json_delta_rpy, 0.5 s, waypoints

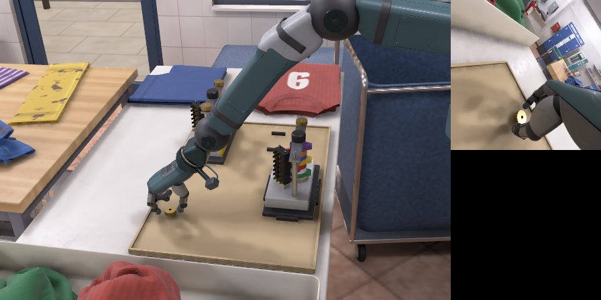R 587 -450 28, -9 -19 -98, 90 -43 0, 21, tips 15 22 124, 15 73 126, 6 43 74. Base. Camera 932 547 805, -38 -77 -52, -88 48 -5

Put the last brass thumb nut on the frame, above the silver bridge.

{"arm": {"position": {"x": -0.8, "y": -4.4, "z": -5.0}, "rotation": {"roll": 0.0, "pitch": 0.0, "yaw": -0.5}, "thumb": {"thumb_x": 0.1, "thumb_y": 0.2, "thumb_z": 0.0}, "index": {"index_x": 0.2, "index_y": -0.2, "index_z": -0.1}, "middle": {"middle_x": -0.3, "middle_y": -0.1, "middle_z": -0.3}}}
